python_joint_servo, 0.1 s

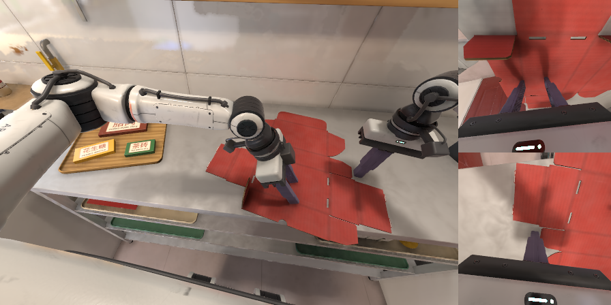R joints 101 51 -110 92 -84 78 -131, 496 -303 12, 0 0 -100, 17 99 0, 0. L joints 84 20 -94 103 88 -53 -9, 396 -107 19, 0 -55 -84, 100 -1 0, 52. Torso joints 271. Base. Head 12 50. Camera 144 16 436, 63 13 -77, 20 -98 0
right.servo_j([1.763, 0.898, -1.922, 1.609, -1.458, 1.367, -2.292])
right.gripper.move(0.000)
left.servo_j([1.461, 0.348, -1.638, 1.802, 1.528, -0.922, -0.150])
left.gripper.move(0.052)
torso.move(0.271)
base.move(0.000, 0.000, 0.000)
head.move(0.201, 0.873)

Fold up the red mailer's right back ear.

right.servo_j([1.753, 0.881, -1.921, 1.600, -1.458, 1.361, -2.283])
left.servo_j([1.448, 0.336, -1.657, 1.787, 1.510, -0.919, -0.147])
torso.move(0.270)
